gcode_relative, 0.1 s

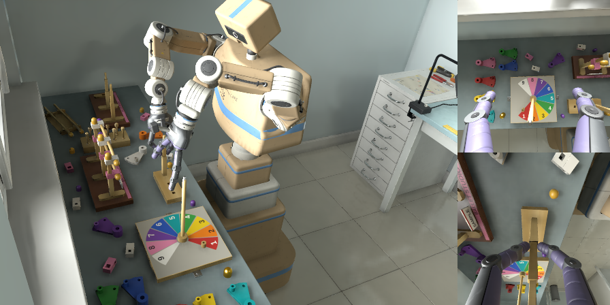R 390 55 127, 0 34 -94, -100 0 0, 11, tips 0 -15 146, 0 13 147. L 498 378 313, 37 0 -93, 0 -100 0, 126, tips 0 75 146, 0 -74 147. Base. Camera 789 1264 1051, -40 -71 -58, -90 43 9

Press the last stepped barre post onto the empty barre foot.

T1 G91 G1 X0.0 Y0.0 Z0.0 A0.0 B0.0 C0.0 S0.0
T1 M100 (thumb) 0.0 3.1 -0.9
T1 M100 (index) 0.0 -3.8 -1.8
